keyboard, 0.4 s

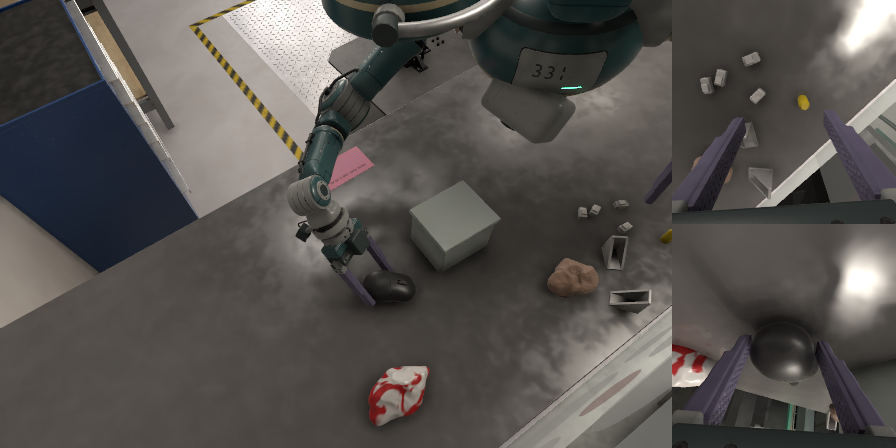R 5 759 343, 47 81 -36, 50 9 86, 66. L 536 668 438, 0 100 0, 98 0 -21, 80. Camera 781, -8 84 54, 100 10 0

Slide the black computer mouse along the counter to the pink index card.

R> a59 w54 e4 x6
